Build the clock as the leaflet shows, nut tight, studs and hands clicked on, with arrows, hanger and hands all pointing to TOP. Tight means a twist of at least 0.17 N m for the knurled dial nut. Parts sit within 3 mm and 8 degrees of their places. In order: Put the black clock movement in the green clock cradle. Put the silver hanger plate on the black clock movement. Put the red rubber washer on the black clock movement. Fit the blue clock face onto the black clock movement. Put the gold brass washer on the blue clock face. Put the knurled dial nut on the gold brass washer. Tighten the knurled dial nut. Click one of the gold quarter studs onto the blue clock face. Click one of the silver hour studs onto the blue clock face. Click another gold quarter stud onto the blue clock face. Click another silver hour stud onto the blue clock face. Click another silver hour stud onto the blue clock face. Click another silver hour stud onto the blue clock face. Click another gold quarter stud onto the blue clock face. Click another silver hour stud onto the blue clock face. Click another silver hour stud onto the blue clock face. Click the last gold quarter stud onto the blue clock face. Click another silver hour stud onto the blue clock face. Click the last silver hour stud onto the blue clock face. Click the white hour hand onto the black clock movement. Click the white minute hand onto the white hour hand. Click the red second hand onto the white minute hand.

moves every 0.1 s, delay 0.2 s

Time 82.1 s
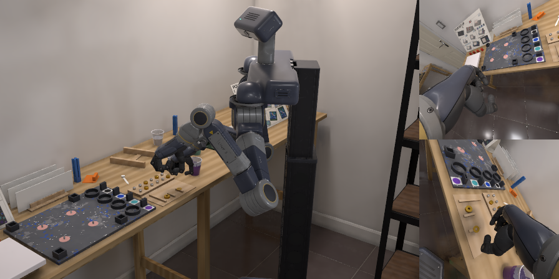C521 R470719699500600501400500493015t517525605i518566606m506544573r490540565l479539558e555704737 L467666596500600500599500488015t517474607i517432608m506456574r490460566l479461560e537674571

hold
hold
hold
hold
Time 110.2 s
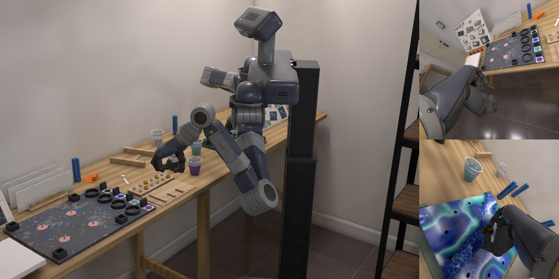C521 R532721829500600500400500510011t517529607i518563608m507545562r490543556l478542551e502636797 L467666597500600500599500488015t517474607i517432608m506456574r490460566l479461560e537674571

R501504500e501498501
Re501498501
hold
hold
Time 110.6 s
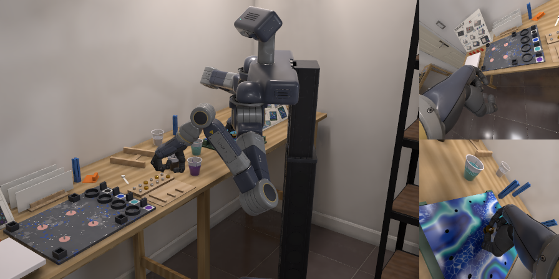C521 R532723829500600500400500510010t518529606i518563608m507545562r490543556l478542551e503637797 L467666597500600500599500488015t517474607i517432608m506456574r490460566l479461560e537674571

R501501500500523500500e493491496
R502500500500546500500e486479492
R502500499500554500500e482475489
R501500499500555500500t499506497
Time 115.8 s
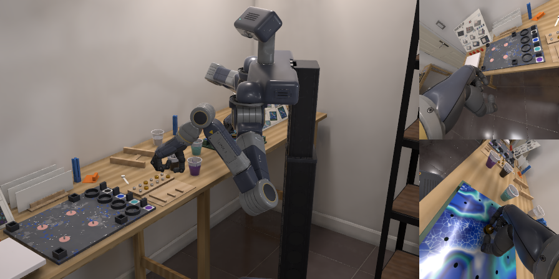C521 R532724829500600500429500430017t517524606i517569608m507543575r490541566l478539559e509634801 L467666597500600500599500488015t517474607i517432608m506456574r490460566l479461560e537674571

R500498501500485500500e525476509
R500499501500488499500e513489504
hold
hold
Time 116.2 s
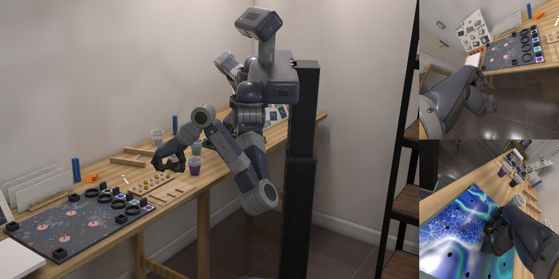C521 R532724829500600500448500414017t517524606i517569608m507543575r490541566l478539559e519621805 L468666597500600500599500488015t517474607i517432608m506456574r490460566l479461560e537674571

hold
hold
hold
hold
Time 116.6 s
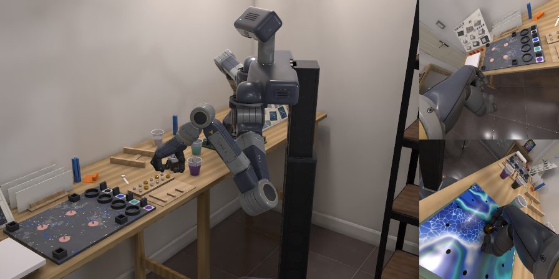C521 R531724829501600500451500413017t517524606i517569608m507543575r490541566l478539559e520620806 L467666597500600500599500488015t517474607i517432608m506456574r490460566l479461560e537674571

Rt501505500i500495500
hold
Ri501495500
Rt500502500i500500499
Rt499498500i500498499
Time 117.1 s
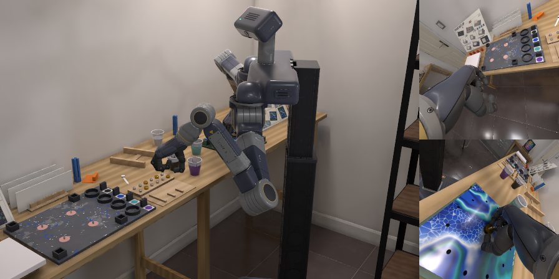C521 R531724829501600500451500413012t517528606i517566608m507543575r490541566l478539559e520620806 L467666597500600500599500488015t517474607i517432608m506456574r490460566l479461560e537674571

Rt500501499i501495498m500500498r500500498l501500499
Rt500504498i501492497m500500497r500500497l501500497
Rt501503498i501495498m500500497
R501499500500510500500t500501499i500497499m500500497r500500497l501500497e500500500
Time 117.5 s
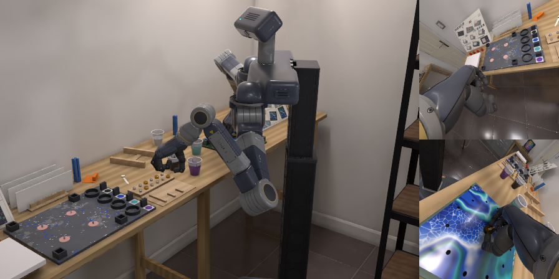C521 R531724829501600500451500413011t517528606i518564607m507543573r490541565l479539559e520620806 L467666597500600500599500488015t517474607i517432608m506456574r490460566l479461560e537674571

R501500500500531501500m500500497r500500497e496504499
R502500499500547501500t500502499m500500497l500500498e490507497
R502500499500552500500t501504499i501494498m500500497r500500497l500500498e483510494
R502500499500554500500t501505499i501493498m500500497l500500498e477514491
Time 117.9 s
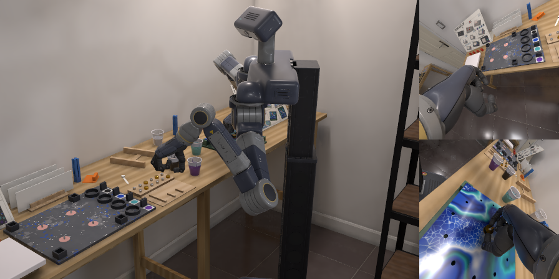C521 R531724829500600500426500433010t517529606i518564607m507543569r490540561l479539555e519621805 L467666597500600500599500488015t517474607i517432608m506456574r490460566l479461560e537674571

R502500499500554500500t501506498i501492497m500500497r500501497l500501498e473517488
R502500499500553500500m500500497e468519484
R502500499501553500500t501507497i502492496l500501499
R502500499501553499500m500501498r499501498l500501499e475494483
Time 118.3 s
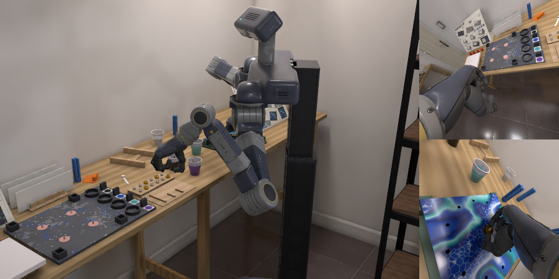C521 R532724829500600499400500508010t517529606i518563608m507544566r490541558l479540553e510626802 L467666597500600500599500488015t517474607i517432608m506456574r490460566l479461560e537674571

R502500499500553500500e471496478
R501500498500553500500e467499471
R501500498500553500500e471483472
R501500499500553500500e478472474
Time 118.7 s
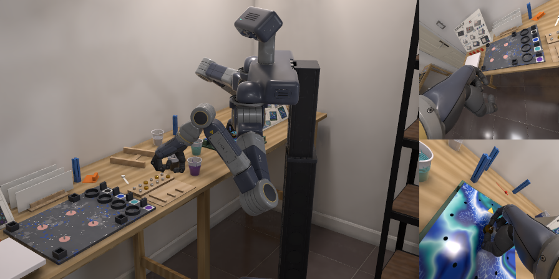C521 R533724829500600500437500578010t518529606i518564608m507544563r490542556l478541551e498627794 L467666597500600500599500488015t517474607i517432608m506456574r490460566l479461560e537674571

R501500499500553500500e481472473
R501500498500553499500
R500500499499553499500
R500500499499553500500
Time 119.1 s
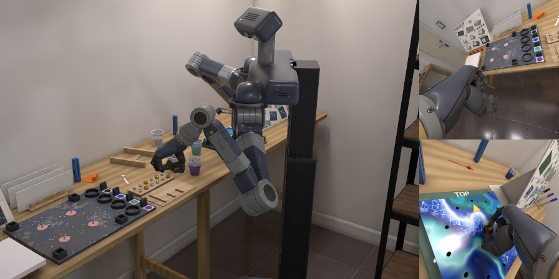C521 R533724829499600500513500599010t518529607i519563608m507545563r490542556l478541551e488618782 L467666597500600500599500488015t517474607i517432608m506456574r490460566l479461560e537674571

R500500499500553500500
R499500499500553500500e495502493
R500500499499553499500e496513499
R500500500499553499500e495527502
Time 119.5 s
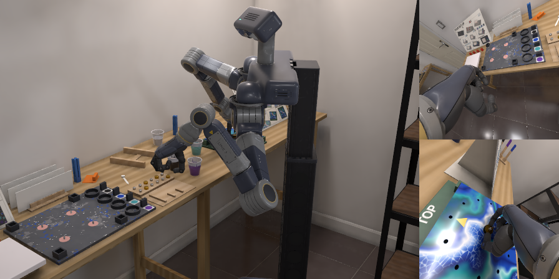C521 R533724828500600501581500559010t518529607i519563608m507545563r490542556l478541551e483612774 L467666597500600500599500488015t517474607i517432608m506456574r490460566l479461560e537674571

R500500500500553500500e496538504
R499500500499543501500e502531509
R500500500499521501500
hold
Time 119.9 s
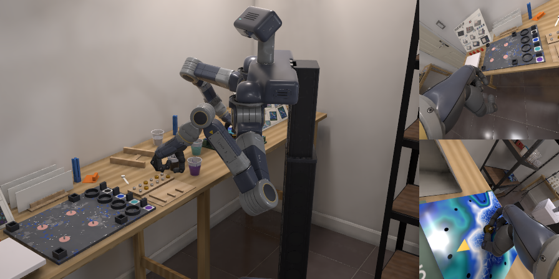C521 R532724828501600501599500484010t518529607i518563608m507545563r490542556l478541551e481622774 L467666597500600500599500488015t517474607i517432608m506456574r490460566l479461560e537674571

hold
R501500500499500500500
hold
hold
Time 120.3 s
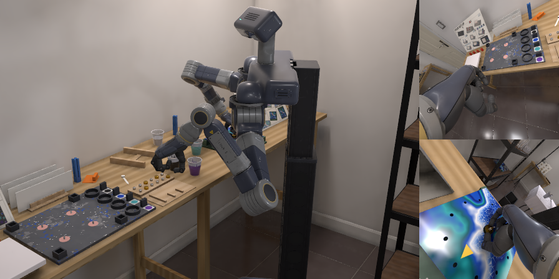C521 R532724828500600500596500473010t518529607i518563608m507545563r490542556l478541551e482626776 L467666597500600500599500488015t517474607i517432608m506456574r490460566l479461560e537674571

R501500500500497500500t500504498i500495498r500501500
R501500500500492500500t500501500i500499500r500500499
R501500500500482500500t500498500i500501500r500499500
R501500500500470501500t499497500i500503500r500499500
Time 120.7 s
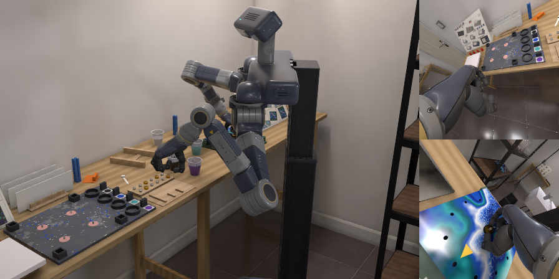C521 R532724828500600499597500477010t518529607i518564608m507545563r490542556l478541551e482626776 L467666597500600500599500488015t517474607i517432608m506456574r490460566l479461560e537674571

R502500500501457501500t499495501i500504500
R502500501501448500500t500497500r500501500
R502499501500445500500t500498500i500503500m500499503r500500502l500499502
R503499501500445500500t500500499m500500506l501498503
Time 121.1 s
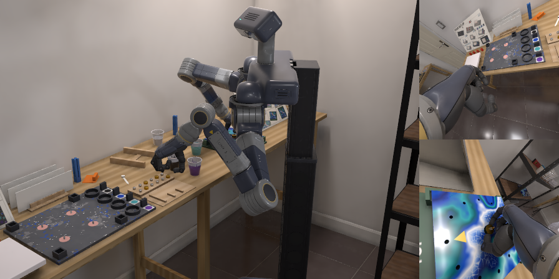C521 R532724828499600500596501530016t517525607i518567608m507545563r490541556l478541551e479622770 L467666597500600500599500488015t517474607i517432608m506456574r490460566l479461560e537674571

R503499502501449500500i499501500m500499507r500499505l500499505e528474534
R501500502501454500500m500500506l500499503
R499501501500454501500m500500505l500500502e525499530
R500500501500450501500r500500502l501500502e515516523
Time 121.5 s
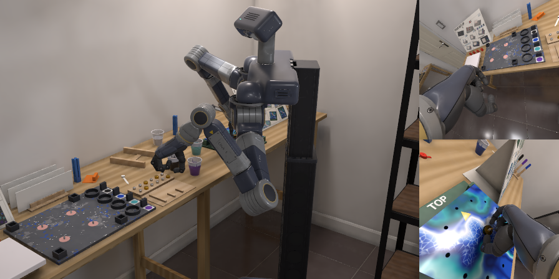C521 R533724829501600500545500589017t517524606i517569608m507544570r490541560l478539555e487610778 L467666597500600500599500488015t517474607i517432608m506456574r490460566l479461560e537674571

R501500501500447501500i500500499r500500502e500542512
R500501500500445501500r500500502e497558508
R499501499499443501500r500500502l500500502
R501501499499442501500r500500502e519537519
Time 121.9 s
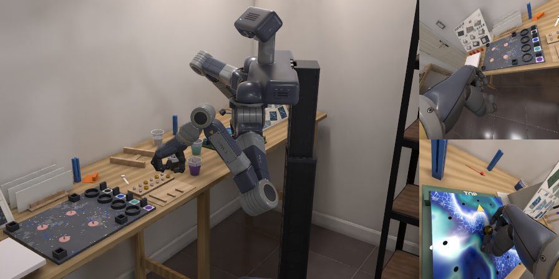C521 R533723829501600501469500595017t517525606i517569608m507544574r490541563l479539558e492618787 L467666597500600500599500488015t517474607i517432608m506456574r490460566l479461560e537674571

R502501500499443501500e523528519
R502500501499443500500
R501500500500443500500e518520511
R500500499500443501500e517513510
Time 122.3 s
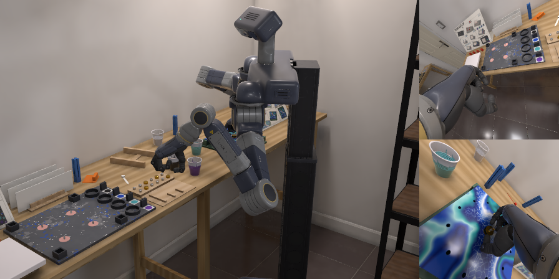C521 R532724829500600500407500537017t517525606i517569607m507544574r490541565l478539559e498635794 L467666597500600500599500488015t517474607i517432608m506456574r490460566l479461560e537674571

R501500500500443501500
R501500499500443500500e506518500
R500500499499451500500
R501499500500473500500
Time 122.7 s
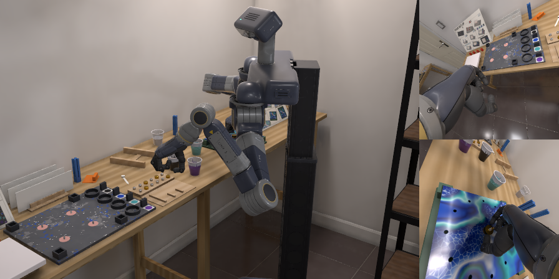C521 R532724829500600500413500451017t517525606i517569607m507544574r490541565l478539559e505644797 L467666597500600500599500488015t517474607i517432608m506456574r490460566l479461560e537674571

R501500499500492500500
hold
hold
Rt500505500i500496500
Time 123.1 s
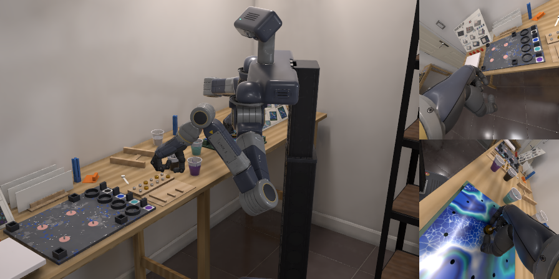C521 R531724829500600500435500424017t517525606i517569607m507544574r490541565l478539559e505648796 L467666597500600500599500488015t517474607i517432608m506456574r490460566l479461560e537674571

hold
Ri500496500
Rt500497500i501495500
hold
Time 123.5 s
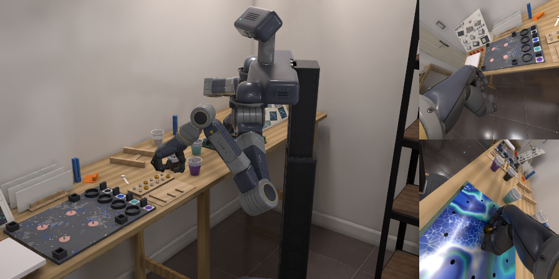C521 R531724829500600500435500424013t517528606i517566607m507544574r490541565l478539559e505648796 L467666597500600500599500488015t517474607i517432608m506456574r490460566l479461560e537674571

Rt500498500i500500501
Rt500503499i500498499l501500499
Rt500507498i500496497m500500497r500500497l501500497
Rt500508497i501494496
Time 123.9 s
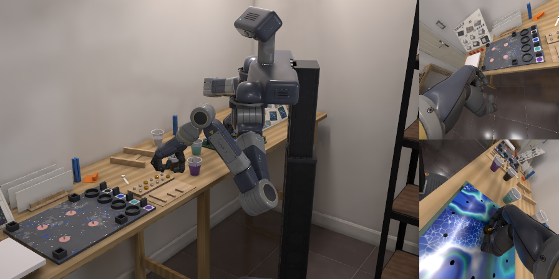C521 R531724829500600500435500424013t517526606i518564608m507544574r490541565l478539559e505648796 L467666597500600500599500488015t517474607i517432608m506456574r490460566l479461560e537674571

Ri501494497m500500497r500500497l501500497
R501499500500507500500t500507498i501493498m500500497r500500497l501500498
R501499500500528500500m500500497l500500498
R501500500500547500500t501506497i501492497m500500497r500500497l500500498e500485504
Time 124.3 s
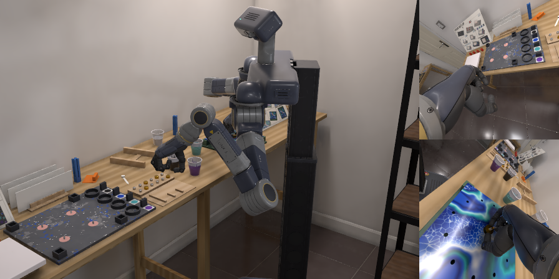C521 R531724829500600500434500425010t517529606i518563607m507544570r490541562l479539556e505648796 L467666597500600500599500488015t517474607i517432608m506456574r490460566l479461560e537674571

R502500500500555500500m500500497l500500498
R502500500500556500500m500500497r500501497l500501498e492480499
R502500500500555500500e488477496
R502500499500555500500t501506497m500500497l500501498e485478492
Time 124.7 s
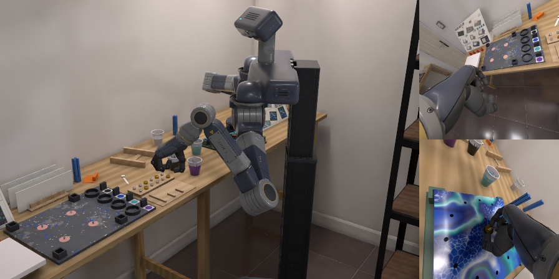C521 R532724829500600500401500486010t517529606i518563608m507544566r490540559l479539553e504643797 L467666597500600500599500488015t517474607i517432608m506456574r490460566l479461560e537674571

R502500499500555500500m500501498r500501498e481475488
R501500499500554499500e480475484
R501500499500554499500e471480474
R501500499500555500500r499501499l500501500
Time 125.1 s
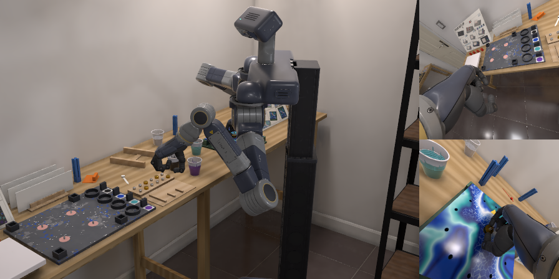C521 R532724829499600500425500566010t517529606i518563608m507545563r490542556l478541551e498633794 L467666597500600500599500488015t517474607i517432608m506456574r490460566l479461560e537674571

R501500499500555500500e478472472
R501500499500555499500e483467473
R501500500500555499500
R500500500500555499500
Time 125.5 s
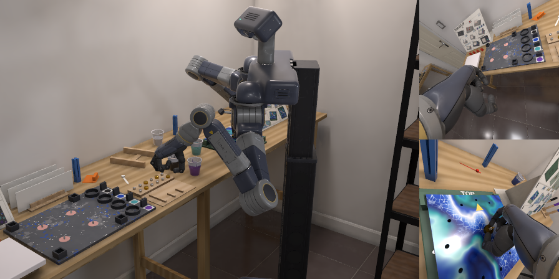C521 R533724829499600500489500599010t517529606i518563608m507545563r490543556l478541551e488622783 L467666597500600500599500488015t517474607i517432608m506456574r490460566l479461560e537674571

R500500500500555499500
R500500500500555499500e498495495
R500500500500555499500e498508500
R501500501500556500500e495525501
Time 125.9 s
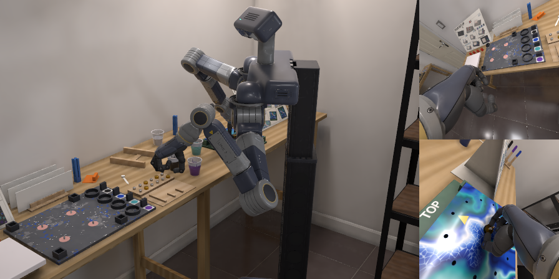C521 R533724828500600500575500566010t518529606i518563608m507545563r490543556l478542551e484612774 L467666597500600500599500488015t517474607i517432608m506456574r490460566l479461560e537674571

R500500501499556500500e494541502
R499500500499547500500e501534509
R500500500499526501500
hold
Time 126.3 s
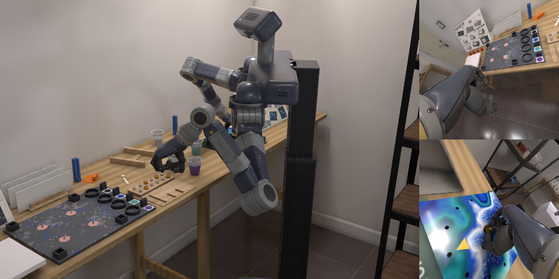C521 R532724828501600500599500487010t518530606i518563608m507545563r490543556l478542551e482622774 L467666597500600500599500488015t517474607i517432608m506456574r490460566l479461560e537674571

R502500501500500500500
hold
Rt500504498i501495498
R501500501500496500500t500501500i500499500
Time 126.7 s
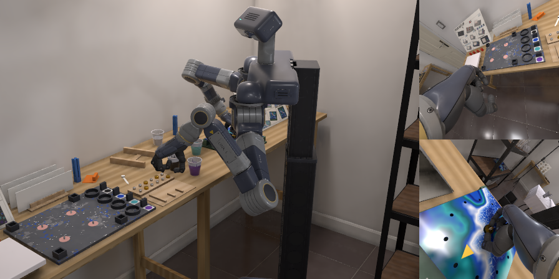C521 R532724828500600500596500473010t518529606i518563608m507545563r490543556l478542551e483625777 L467666597500600500599500488015t517474607i517432608m506456574r490460566l479461560e537674571

R501500501500490500500t500499500i500501500
R502500500500479500500t500497501i500502500
R502500500500467500500t500496500i500503500
R502500500500455500500t499495501i499503500
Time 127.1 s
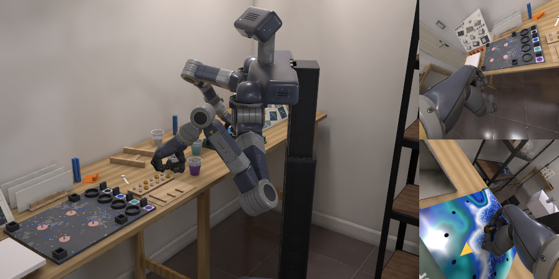C521 R532724828500600500599500484011t518529607i517565608m507545563r490543556l478542551e482625776 L467666597500600500599500488015t517474607i517432608m506456574r490460566l479461560e537674571

R502499501500447500500t499497499
R503499501500444500500t500499499i500502499m500499504r500499502l500499501
R503499501501446500500t500501499m500500506r500498506l501498505
R502500502501450500500m500500506r500499504l500499504
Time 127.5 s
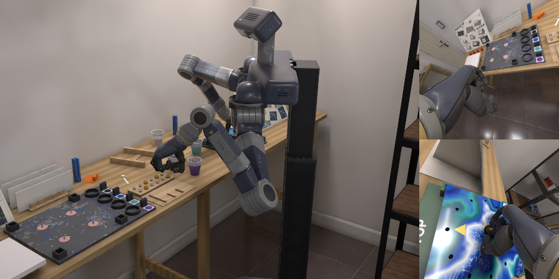C521 R533724828500600499585500553018t517524607i517568608m507545563r490543556l478542551e479618770 L467666597500600500599500488015t517474607i517432608m506456574r490460566l479461560e537674571

R501500502500452501500m500500506r500499507l500499503e527489533
R500500502500451501500m500499505l500500502
R499500501500448501500r500499504e512523521
R500500501501446501500r500500502l501500502e497551509
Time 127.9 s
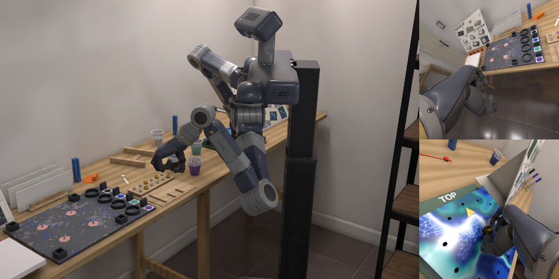C521 R533724829501600500524500597017t517525606i517569607m507544571r490540563l478540556e490609782 L467666597500600500599500488015t517474607i517432608m506456574r490460566l479461560e537674571

R500501499499444501500e500558509
R500501499498443501500l500500502
R502500500499443501500l500500502e522534520
R502500500500443501500e524528518
